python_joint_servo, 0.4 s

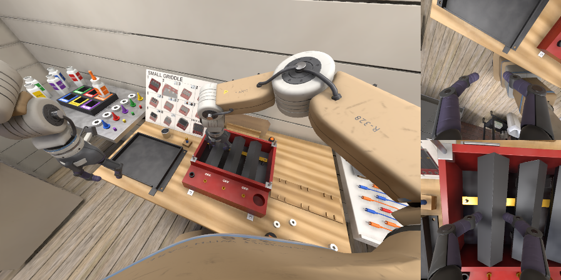R joints 95 -7 -122 67 -67 2 -73, 475 -108 937, 22 -15 -96, -51 -86 2, 37, tips 0 -24 144, 0 30 146. L joints 126 37 -125 126 -64 15 -97, 326 272 1054, 0 0 -100, 0 -100 0, 44, tips 0 31 146, 0 -30 147. Torso joints 592. Base. Camera 94 -10 1456, 63 -10 -77, -15 -99 0
right.servo_j([1.665, -0.129, -2.128, 1.166, -1.169, 0.037, -1.278])
right.gripper.move(0.037)
right.move_thumb(0.000, -0.024, 0.144)
right.move_index(0.000, 0.030, 0.146)
left.servo_j([2.195, 0.654, -2.188, 2.192, -1.124, 0.267, -1.694])
left.gripper.move(0.044)
left.move_thumb(0.000, 0.031, 0.146)
left.move_index(0.000, -0.030, 0.147)
torso.move(0.592)
base.move(0.000, 0.000, 0.000)

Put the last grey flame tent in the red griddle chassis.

right.servo_j([1.641, -0.133, -2.140, 1.151, -1.153, 0.025, -1.282])
right.gripper.move(0.023)
right.move_thumb(0.000, 0.009, 0.128)
right.move_index(0.000, -0.020, 0.118)
left.move_index(0.000, -0.031, 0.146)
